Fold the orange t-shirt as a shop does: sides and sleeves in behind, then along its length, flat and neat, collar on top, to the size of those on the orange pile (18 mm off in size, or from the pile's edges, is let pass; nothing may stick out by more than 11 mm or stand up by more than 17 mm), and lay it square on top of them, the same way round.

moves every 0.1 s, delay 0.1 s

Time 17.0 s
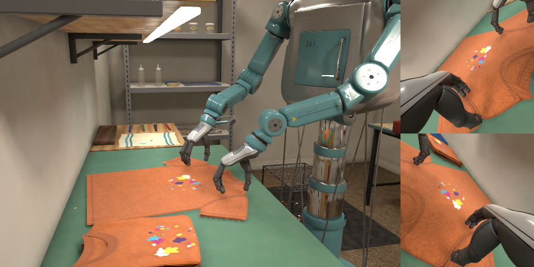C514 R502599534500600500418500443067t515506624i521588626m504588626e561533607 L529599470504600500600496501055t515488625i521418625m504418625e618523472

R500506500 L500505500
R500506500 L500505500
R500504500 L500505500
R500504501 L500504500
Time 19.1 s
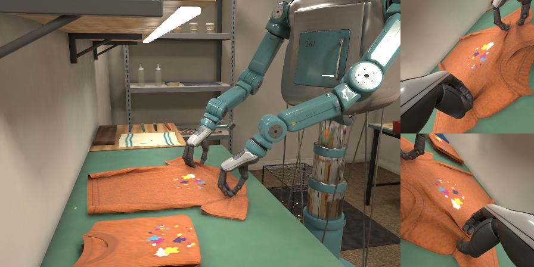C514 R502603534500600500418500443017t516532622i521562624m505565624e561533606 L529603470503600500600497501000t516454619i521444623m504442622e616522474

Rt500504499i500496499m500497500 Lt500506503
Rt500498501i500499500m500500501 Lt500506502i500499501
Rt499496502i500499501m500500502 Lt500505502
Rt499494502i500501501 Li500498501
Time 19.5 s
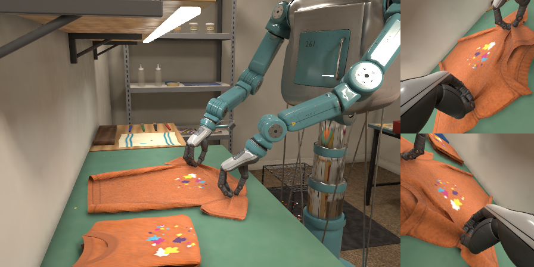C514 R502603534500600500418499443002t517541620i521557623m505560623e561533606 L529603470503600500600497501003t516461622i520444623m504441624e616522474

Rt499494502m500500501 Lt500503501i501498501
Rt499496502i501501501 Lm500500501
Rt500496502i500501501 Lt500502501i500498501
Ri500501501
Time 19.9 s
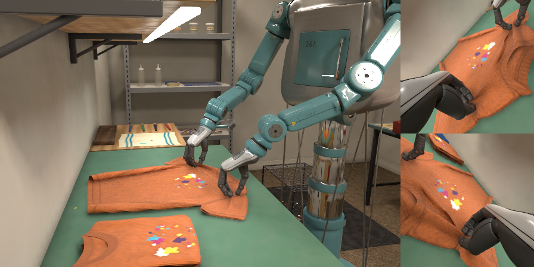C514 R502603534500600500418499443010t515534623i521558624m505560624e561533606 L529603470503600500600497501008t516465624i521443625m504441625e616522474

Rt500498501
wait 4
R500501500t500505499i500497499m500498500 L500502500500500504500t500494498i500504499m500502499
R500501500499500501500t501515495i500491497m500495499 L501502500500500507500t501484495i500510497m500505498
Rt502525490i499485494m500492497 L502501500500500505500t503474489i499516493m500508496
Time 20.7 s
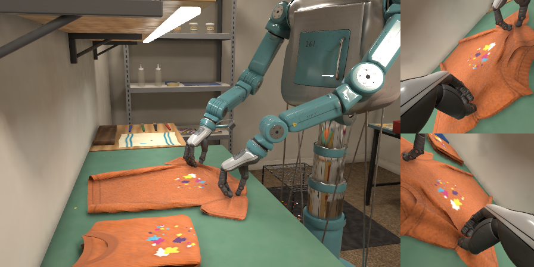C514 R502603534499600500418499443009t516534624i521557624m505559624e561533606 L529603470500600500600500501006t515464624i521444625m504442624e617523474

Rt503524489i499485493m500491496 L501501500t503476489i499515493m501508497
Ri499485494 Li499513494m501507498
hold
Rm500494498 Li500515494
Rt503521491i500483493m500493498 Lt504483492i500516493m500504498
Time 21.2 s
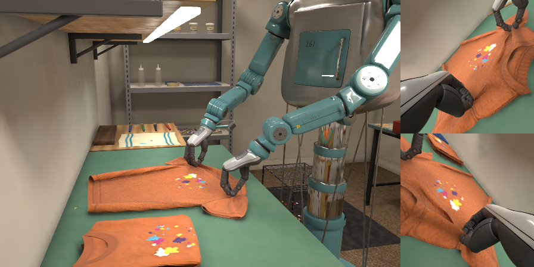C514 R502603534499600499418498443000t515541622i520555624m504555623e562533606 L529603470497600500600503501000t514453620i519447624m505449623e620525473

hold
R500501500t503522490m500493497 Lt504482492m500505498
Rt502523490m501492497 Lt505481491i502517492
Ri493486494
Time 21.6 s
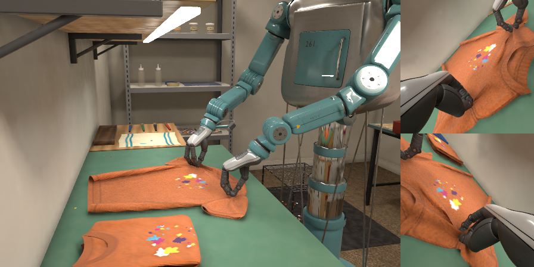C514 R502603534499600499418498443000t517541622i527552624m504554624e562533606 L529603471497600500600503501000t513454621i517447624m505449623e620525473

hold
Rt502524489i494485493 Li496514493m500506497
Ri497482492m500492497 Li495509496
Li497510495m500507497
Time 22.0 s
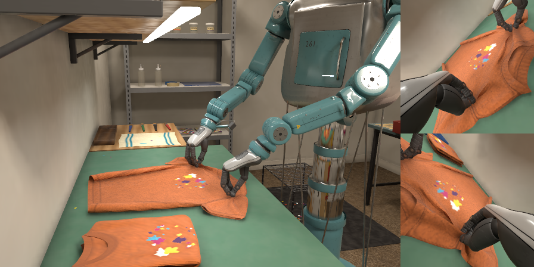C514 R502603534499600499418498443000t516541623i523553625m505553624e562533606 L530603470497600500600503501000t513450620i521453622m504448624e620525473

Rt503524489m500492496 Li500511495
Rt503525488m500492496 Lt506484492
Li496507497
Lm501507497
Rt503523490i496485493m500494497 L500501500500500499500t503489494i496505497m501505497
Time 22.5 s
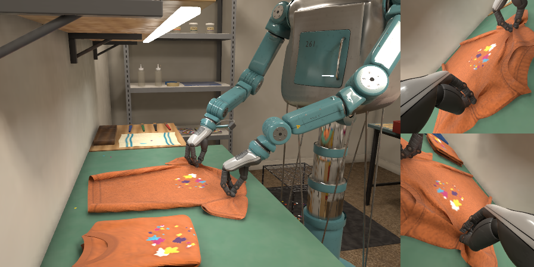C514 R502603534499600499418498443000t516541623i524553625m504552624e562533606 L529603470497600500600503501000t515447619i524456622m504449624e620525474

R500502500501500499500t501504498i498500499m500508501 L499500500500500496500t501507502i497494501m500493501
Rt500478502i498523502m500526502 L499500500500500494500t501526506i498475504m499478503
R499502501501500499500t500465502i500530501m500530501 Lt500540506i500468503m499474502
Rt500461500i498531500m500527500 Li500467503m500475502
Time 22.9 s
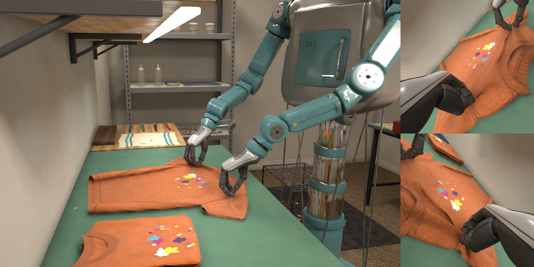C514 R502603534499600499418499443014t515533624i522561626m504565625e561533606 L530603470502600500600498501000t513452620i522446624m503440624e617523474

Rt500475499i498529497m500523499 Lt501526502i498472500m501478500
Rt500485498i498521496m500518498 Lt501514500i498480499m502483499
Rt500497500i499515497m500515498 Lt501505500i498485498m502487499
Rt500502501i501500501 Lt500501500
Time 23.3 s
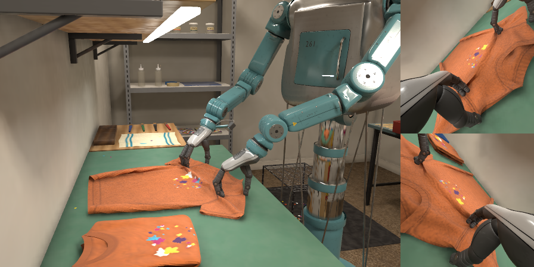C514 R502603534500600500418500443078t515501624i520596623m504592624e561533606 L529603470502600500600498501059t515488625i520414625m504414624e617523474

R500500499t500505501i501492502m500504500 Li499496499
Ri501490502m500500501 Li500501500m500499501
Rm500497501 Li500503501m499501501
Ri500496501m500495502 Li501505502m499502502
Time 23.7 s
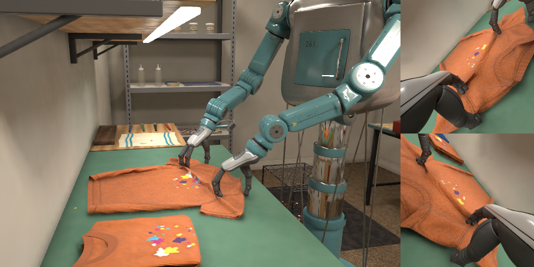C514 R502603534500600500418500443075t515505625i521591625m504598624e561533606 L529603470502600500600498501063t515488625i520409624m505411624e617523474

Ri500497501m500493502 Li501507502m499503502
Ri500497501m500493501 Li501503501m499498501
Rm500493500 Lt501488499i500509500m500503500
Rm500494500 Lt502476496i500516499m500507499
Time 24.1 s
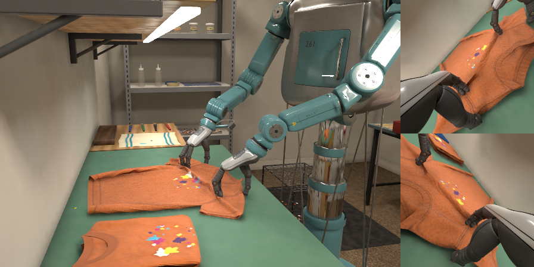C514 R502603534500600500418499443069t515505625i521588626m504591625e561533606 L529603470502600500600498501059t515488625i521414626m504413625e617523474

Rm500495500 Lt502471494i500520498m500511499
Lt501480496i500516498m500512499
Rm500497500 Lt500494499i500508498m500509499
Ri501500499 Lt499504502i500502500m500506500
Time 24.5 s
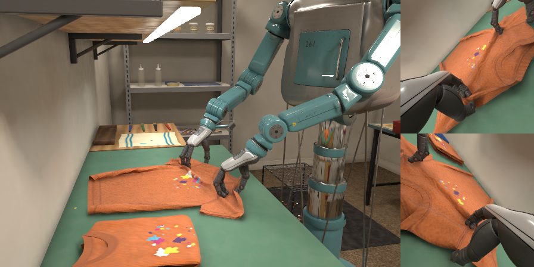C514 R502603534500600500418499443067t515505625i521587626m504587625e561533606 L529603470502600500600498501017t517461620i521434624m504423624e617523474

Lt499507503i500499501
Rm500499500 Lt499507503i500497502
Lt499505502m500502501
R500500500i500501500 L500500500
